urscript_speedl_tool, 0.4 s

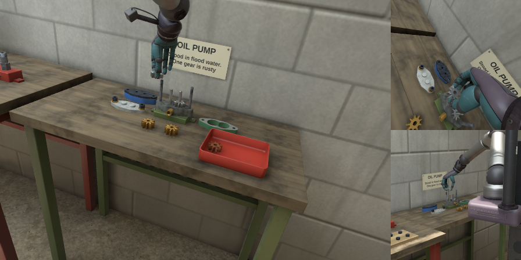R -91 237 795, 0 100 0, -25 0 97, 25, tips 15 26 124, 20 66 125, 4 66 126, -12 60 121, -28 62 109. Base. Camera 389, 7 47 88, 99 -14 0

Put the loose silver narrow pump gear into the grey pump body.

speedl(in_tool([-0.073, -0.005, 0.062, -0.01, 0.01, -0.03]), a=5)
rq_move(227)
set_thumb([0.000, 0.000, 0.000])
set_index([0.000, 0.000, 0.000])
set_middle([0.000, 0.000, 0.000])
set_ring([0.000, 0.000, 0.000])
set_little([0.000, 0.000, 0.000])
set_base([0.000, 0.000, 0.000])
